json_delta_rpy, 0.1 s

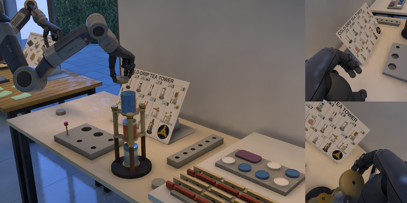R 465 -486 376, 0 0 -100, 98 21 0, 50, tips 15 15 124, 25 79 126, 7 82 125, -10 43 56, -22 41 51. L 463 157 396, -24 -35 -91, -82 58 0, 32, tips 15 -24 124, 24 -70 125, 6 -70 125, -10 -40 66, -21 -39 60. Base. Camera -240 -1643 772, 56 76 -35, 80 -60 -2

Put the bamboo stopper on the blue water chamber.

{"right": {"position": {"x": -0.1, "y": -12.9, "z": -6.2}, "grip": 0.37}}
